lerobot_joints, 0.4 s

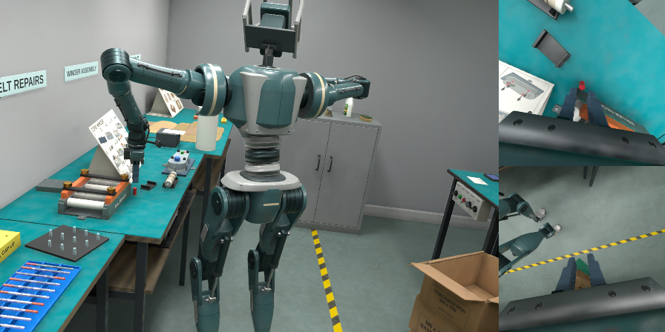R joints 114 76 -112 129 -85 88 -8, 339 -299 245, 0 0 -100, 87 -50 0, 22. L joints 38 109 -90 134 -118 44 -61, 172 423 68, 0 0 -100, -99 12 0, 21. Torso joints 456. Base. Camera -1367 730 644, 85 -43 -30, -42 -90 12
{"right_j1.pos": 114.0, "right_j2.pos": 75.5, "right_j3.pos": -111.6, "right_j4.pos": 129.2, "right_j5.pos": -84.5, "right_j6.pos": 87.6, "right_j7.pos": -7.7, "right_grip.pos": 20, "left_j1.pos": 38.3, "left_j2.pos": 109.3, "left_j3.pos": -90.2, "left_j4.pos": 133.6, "left_j5.pos": -117.8, "left_j6.pos": 44.1, "left_j7.pos": -60.5, "left_grip.pos": 19, "t1.pos": 456.2, "forward.pos": 0.0, "left.pos": 0.0, "turn_left.pos": 0.0}

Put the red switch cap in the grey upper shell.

{"right_j1.pos": 114.0, "right_j2.pos": 75.6, "right_j3.pos": -111.6, "right_j4.pos": 129.2, "right_j5.pos": -84.5, "right_j6.pos": 87.6, "right_j7.pos": -7.8, "right_grip.pos": 20, "left_j1.pos": 36.8, "left_j2.pos": 103.5, "left_j3.pos": -93.3, "left_j4.pos": 129.3, "left_j5.pos": -123.8, "left_j6.pos": 41.7, "left_j7.pos": -55.8, "left_grip.pos": 19, "t1.pos": 456.3, "forward.pos": 0.1, "left.pos": -0.1, "turn_left.pos": 0.0}
